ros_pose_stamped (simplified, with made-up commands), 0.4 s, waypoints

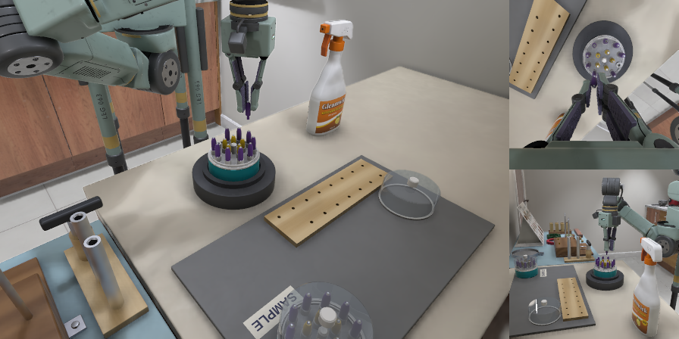R 523 138 185, 1 1 -100, -61 -80 -1, 9. Base. Camera 1065 -94 456, -73 34 -60, 40 92 2
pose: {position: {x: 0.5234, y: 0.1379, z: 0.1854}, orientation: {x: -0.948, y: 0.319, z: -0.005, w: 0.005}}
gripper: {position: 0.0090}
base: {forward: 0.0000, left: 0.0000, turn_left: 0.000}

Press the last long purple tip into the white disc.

pose: {position: {x: 0.4966, y: 0.0830, z: 0.1410}, orientation: {x: -0.934, y: 0.357, z: 0.000, w: 0.002}}
gripper: {position: 0.0002}
base: {forward: -0.0006, left: -0.0002, turn_left: 0.000}
